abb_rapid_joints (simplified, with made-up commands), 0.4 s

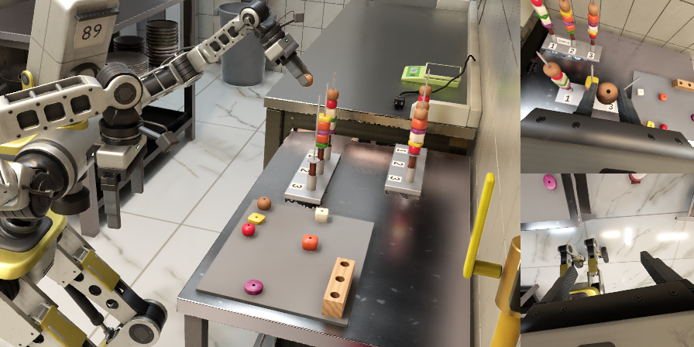R joints 7 129 27 114 -40 99 -144, 279 -292 276, 0 0 -100, 0 -100 0, 110. L joints 99 65 -58 89 -98 87 14, 536 379 302, 70 -12 -71, -16 -99 1, 35. Torso joints 236. Base. Camera 603 -1158 812, -10 88 -46, 99 14 5
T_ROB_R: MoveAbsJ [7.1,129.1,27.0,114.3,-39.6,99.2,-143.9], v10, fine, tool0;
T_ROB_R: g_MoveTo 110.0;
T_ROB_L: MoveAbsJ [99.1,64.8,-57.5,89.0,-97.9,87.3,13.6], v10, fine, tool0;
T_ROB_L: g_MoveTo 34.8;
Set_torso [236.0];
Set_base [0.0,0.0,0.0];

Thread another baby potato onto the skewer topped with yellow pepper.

T_ROB_L: MoveAbsJ [101.0,61.7,-56.4,78.2,-99.2,88.7,5.5], v150, fine, tool0;
T_ROB_L: g_MoveTo 28.9;
